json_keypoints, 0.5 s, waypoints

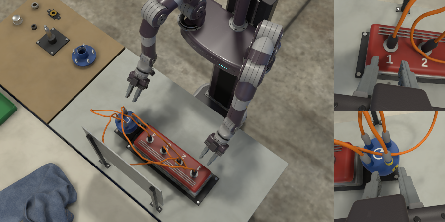R 491 -210 205, 69 5 -72, 8 -100 1, 31. L 507 255 184, 68 -5 -73, -7 -100 0, 36. Base. Camera 989 453 1852, -31 -27 -91, -64 77 -1
{"right": {"points": [407.2, -215.4, 290.9, 488.5, -184.2, 204.3, 492.6, -235.3, 205.0]}, "left": {"points": [425.7, 261.7, 271.8, 505.2, 227.7, 184.1, 509.1, 283.2, 183.8]}, "base": [0.0, 0.0, 0.000]}

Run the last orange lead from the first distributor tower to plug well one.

{"right": {"points": [320.8, -230.9, 319.8, 400.5, -182.6, 232.9, 407.4, -268.2, 234.1]}, "left": {"points": [320.6, 276.5, 298.3, 398.3, 225.7, 210.1, 404.7, 314.7, 209.6]}}
